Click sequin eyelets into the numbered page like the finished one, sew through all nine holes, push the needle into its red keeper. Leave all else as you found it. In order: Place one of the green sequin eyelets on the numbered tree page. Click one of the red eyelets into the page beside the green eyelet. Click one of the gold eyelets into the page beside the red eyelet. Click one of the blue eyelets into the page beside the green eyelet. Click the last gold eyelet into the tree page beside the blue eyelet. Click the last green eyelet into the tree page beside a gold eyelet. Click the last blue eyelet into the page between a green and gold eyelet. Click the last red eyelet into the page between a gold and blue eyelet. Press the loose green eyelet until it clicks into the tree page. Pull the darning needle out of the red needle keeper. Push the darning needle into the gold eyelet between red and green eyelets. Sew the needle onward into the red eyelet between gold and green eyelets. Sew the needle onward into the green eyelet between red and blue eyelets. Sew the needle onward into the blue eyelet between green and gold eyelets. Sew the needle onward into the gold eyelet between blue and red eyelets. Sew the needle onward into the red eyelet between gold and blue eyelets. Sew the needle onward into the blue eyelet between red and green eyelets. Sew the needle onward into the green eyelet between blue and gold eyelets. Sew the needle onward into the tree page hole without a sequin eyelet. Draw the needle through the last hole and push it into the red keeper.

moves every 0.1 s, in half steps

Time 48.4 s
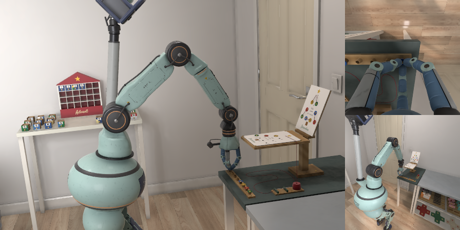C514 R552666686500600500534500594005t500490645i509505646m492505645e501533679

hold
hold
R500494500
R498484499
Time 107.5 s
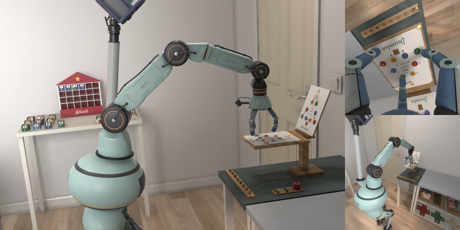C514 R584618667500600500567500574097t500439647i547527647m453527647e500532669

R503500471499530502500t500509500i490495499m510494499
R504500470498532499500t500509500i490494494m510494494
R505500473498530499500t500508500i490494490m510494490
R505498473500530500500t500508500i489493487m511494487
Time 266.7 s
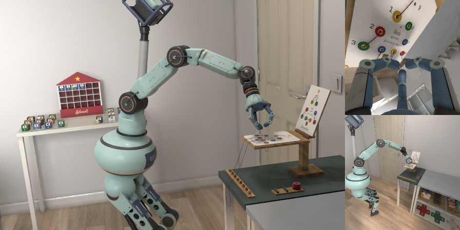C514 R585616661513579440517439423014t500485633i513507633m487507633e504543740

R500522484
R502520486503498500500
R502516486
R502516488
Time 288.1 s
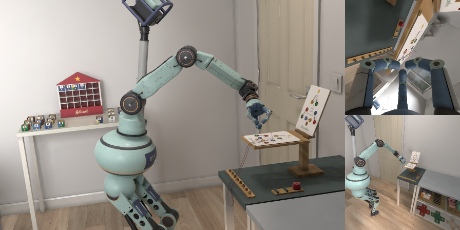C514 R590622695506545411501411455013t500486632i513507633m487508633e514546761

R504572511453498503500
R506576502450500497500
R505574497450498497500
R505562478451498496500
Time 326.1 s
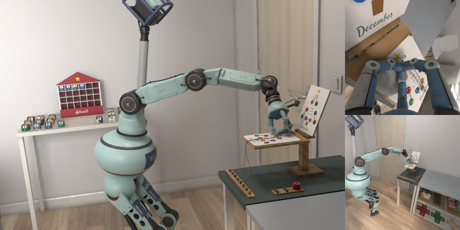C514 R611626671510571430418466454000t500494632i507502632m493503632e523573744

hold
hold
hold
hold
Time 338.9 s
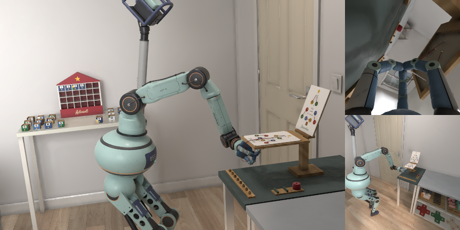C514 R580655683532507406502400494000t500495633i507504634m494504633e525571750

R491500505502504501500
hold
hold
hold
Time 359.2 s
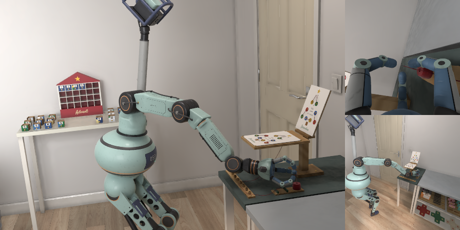C514 R610655630591504458503598517031t500477633i520512633m480512633e505602708

R468488513
R464488512
R453484503
R445482494
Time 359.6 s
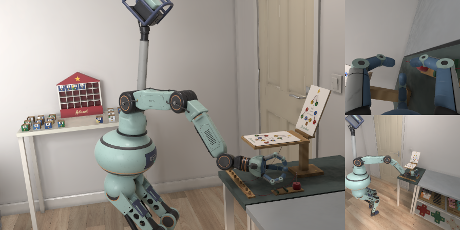C514 R602653632591504458503598517036t500474633i522513633m478513633e504591707

R442480488
R443480484
R458486488
R474490491
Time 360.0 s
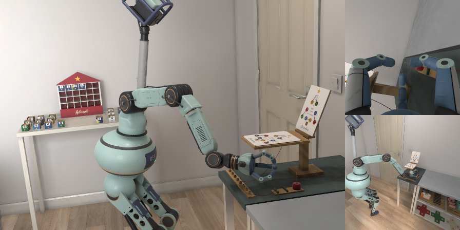C514 R590649629591504458503598517036t500474633i522513633m478513633e499583704

R490496497
hold
hold
hold
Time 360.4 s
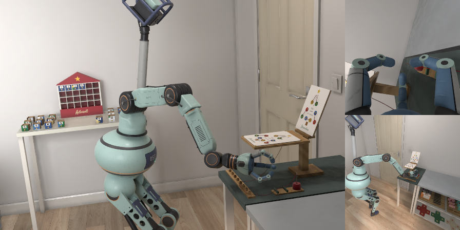C514 R589648628591504458503598517036t500474633i522513633m478513633e498582704

hold
hold
hold
hold
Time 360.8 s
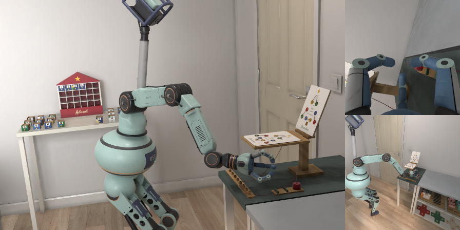C514 R589648628591504458503598517036t500474633i522513633m478513633e498582704

done
